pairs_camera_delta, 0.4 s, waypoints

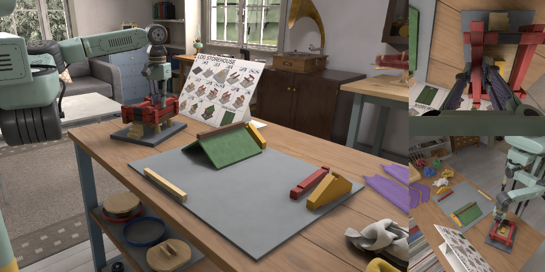R -168 -126 1195, 0 93 37, -89 -16 42, 19. Base. Camera 1253, 0 -93 -37

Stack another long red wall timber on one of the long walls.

position x=+0 y=+1 z=+1 rotation rx=+0.3 ry=-0.3 rz=-0.1 grip=+14 | base forward=+0 left=+0 turn_left=+0.0
